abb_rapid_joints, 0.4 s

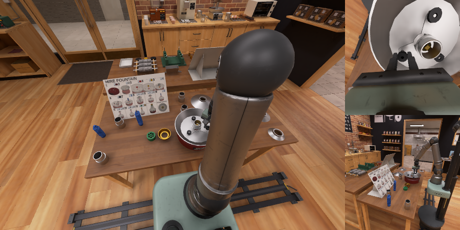R joints -4 13 -31 134 12 35 -168, 356 -140 117, 0 0 -100, 73 68 0, 27. Torso joints 443. Base. Camera 8 138 709, 63 -10 -77, -16 -99 0
MoveAbsJ [-4.4,13.4,-30.6,134.4,11.9,34.8,-168.3], vmax, fine, tool0;
g_MoveTo 26.6;
Set_torso [443.0];
Set_base [0.0,0.0,0.0];

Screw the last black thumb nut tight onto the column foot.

MoveAbsJ [-2.5,14.8,-28.4,134.9,12.1,32.6,-168.7], vmax, fine, tool0;
g_MoveTo 0.0;
